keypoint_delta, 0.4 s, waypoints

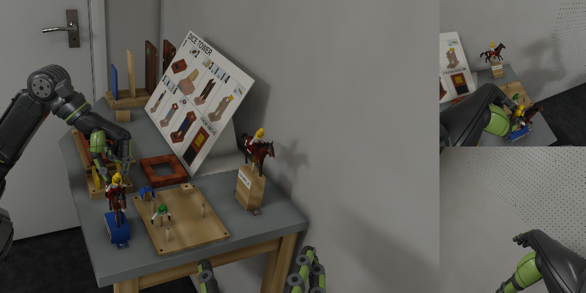R 73 346 334, 8 -14 99, 93 -34 -12, 96, tips 15 -12 123, 21 106 124, 4 106 125, -13 107 122, -28 104 102. L -161 512 705, 18 85 -50, -92 -3 -39, 3, tips 17 -33 124, 16 -56 125, 6 -45 63, -10 -43 56, -22 -42 51. Camera 655, 5 51 86, 100 -10 0

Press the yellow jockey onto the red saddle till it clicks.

R500500500500500500500500500 L502502501502501502494501497t501485495i503515494r500500500l500500500
